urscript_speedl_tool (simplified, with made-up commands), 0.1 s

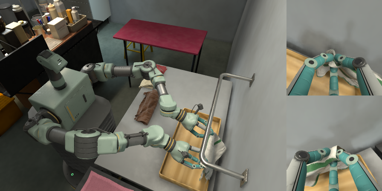R 221 795 328, 84 38 -38, -50 80 -32, 5, tips 0 -18 145, 3 -2 147, -9 3 146. L 290 795 481, 85 38 -38, 9 -80 -59, 4, tips 0 8 146, 7 -6 147, -10 -7 146. Base. Camera 1769, -3 73 68, 100 4 0

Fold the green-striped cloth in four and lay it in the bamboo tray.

right: speedl(in_tool([0.000, 0.000, 0.000, 0.00, 0.00, 0.00]), a=5)
right: rq_move(242)
right: set_thumb([0.000, 0.000, 0.000])
right: set_index([0.000, 0.000, 0.000])
right: set_middle([0.000, 0.000, 0.000])
left: speedl(in_tool([-0.002, 0.005, -0.003, 0.00, 0.00, 0.00]), a=5)
left: rq_move(255)
left: set_thumb([0.000, 0.000, 0.000])
left: set_index([0.000, 0.000, 0.000])
left: set_middle([0.000, 0.000, 0.000])
set_base([0.000, 0.000, 0.00])
